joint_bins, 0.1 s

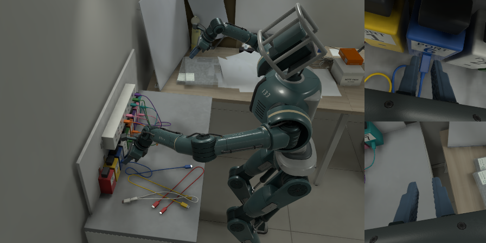R joints 35 78 -10 117 74 -87 28, 461 -408 260, 57 -1 -82, 0 -100 1, 22. L joints 90 25 -114 67 68 -45 60, 683 181 46, 57 1 -82, 2 -100 0, 19. Torso joints 383. Base. Camera 318 1189 1175, 9 -75 -65, -99 -13 2

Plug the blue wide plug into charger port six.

128 128 128 128 128 128 128 51 133 134 126 141 126 126 132 51 128 128 128 128
